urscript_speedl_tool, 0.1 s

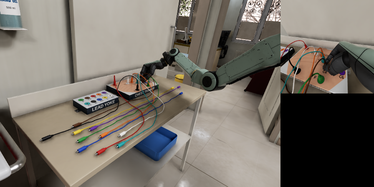R 57 359 1072, -37 80 -47, -77 2 64, 0, tips 21 45 148, 22 69 150, 8 54 75, -14 51 67. Base. Camera 424, 4 40 92, 100 -9 0

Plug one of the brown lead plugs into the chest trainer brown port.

speedl(in_tool([0.001, -0.003, 0.010, 0.00, 0.00, 0.00]), a=5)
rq_move(255)
set_thumb([0.000, 0.000, 0.000])
set_index([0.000, 0.000, 0.000])
set_middle([0.000, 0.000, 0.000])
set_ring([0.000, 0.000, 0.000])
set_base([0.000, 0.000, 0.00])
